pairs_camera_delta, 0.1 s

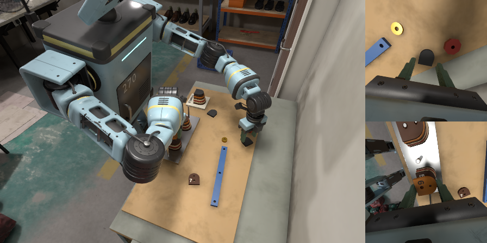R -42 51 946, 4 68 73, 93 25 -28, 50. L 298 68 993, 3 68 73, 89 -36 29, 53. Base. Camera 840, -4 -68 -73

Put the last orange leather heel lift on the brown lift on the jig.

R: position x=+0 y=+5 z=+6 rotation rx=+0.1 ry=+0.0 rz=+0.1 grip=-9 | L: position x=+0 y=+0 z=+0 | base forward=+0 left=+0 turn_left=+0.0
